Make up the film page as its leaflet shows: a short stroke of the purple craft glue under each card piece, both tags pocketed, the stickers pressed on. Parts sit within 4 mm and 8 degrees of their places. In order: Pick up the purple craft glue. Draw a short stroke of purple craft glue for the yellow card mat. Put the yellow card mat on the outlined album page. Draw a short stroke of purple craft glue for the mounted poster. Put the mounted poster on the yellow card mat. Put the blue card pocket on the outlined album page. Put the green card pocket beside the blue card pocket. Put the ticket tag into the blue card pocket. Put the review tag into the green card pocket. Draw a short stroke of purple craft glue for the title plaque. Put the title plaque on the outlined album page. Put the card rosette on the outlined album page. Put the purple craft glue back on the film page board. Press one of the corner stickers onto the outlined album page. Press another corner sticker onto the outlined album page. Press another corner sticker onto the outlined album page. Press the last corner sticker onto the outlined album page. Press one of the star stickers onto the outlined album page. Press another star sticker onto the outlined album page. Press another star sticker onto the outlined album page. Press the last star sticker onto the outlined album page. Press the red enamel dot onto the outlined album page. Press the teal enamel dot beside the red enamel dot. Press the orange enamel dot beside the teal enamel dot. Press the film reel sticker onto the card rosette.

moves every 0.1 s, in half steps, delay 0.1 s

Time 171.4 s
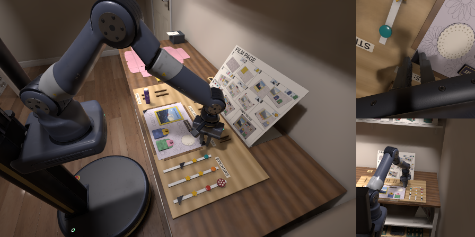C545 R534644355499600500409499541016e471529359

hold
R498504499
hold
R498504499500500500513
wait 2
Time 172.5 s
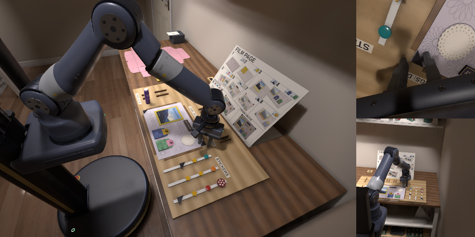C545 R534643355499600500409499541029e471529358

R492448485
R474454448
R454472410
R442484389
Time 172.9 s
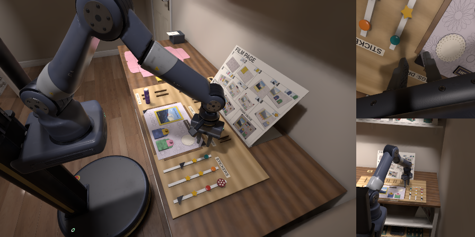C545 R528635344499600500409499541029e464522353

R441490386
R439494385
R440494384
R441494386
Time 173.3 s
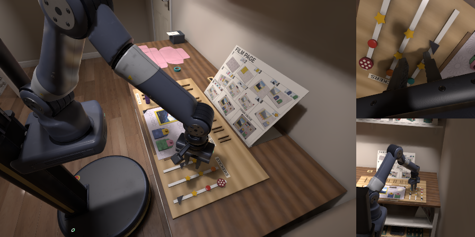C545 R515633319500600501409499541029e457518341

R443496391
R455496413
R467496438
R484496468
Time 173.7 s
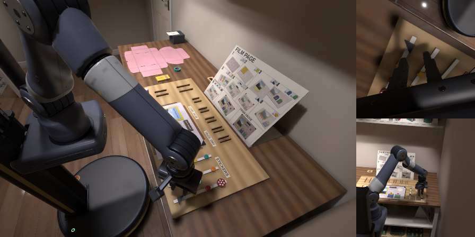C545 R505633300500600501409499541029e452517331

R493498490
hold
hold
hold
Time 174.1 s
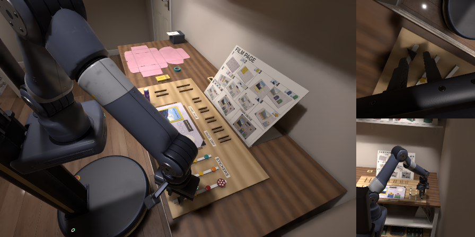C545 R504633298499600501409499541029e451517331

hold
R501500503
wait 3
R504516502
R508532502
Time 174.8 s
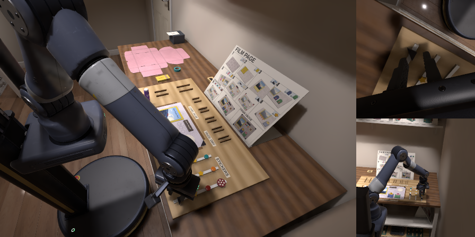C545 R505633299499600501409499541029e452518331

R510536502
R507532503
R502526501
R500518500
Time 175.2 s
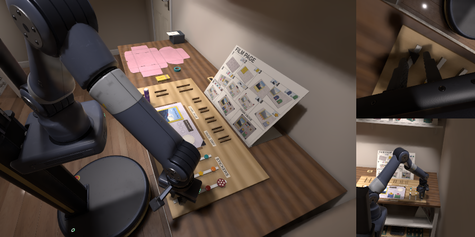C545 R507641299499600501409499541029e456522329

R498510499
hold
hold
hold
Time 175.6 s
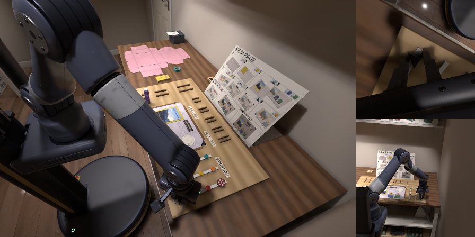C545 R507643299499600501409499541029e457523328

R499498502500498500483
hold
hold
hold
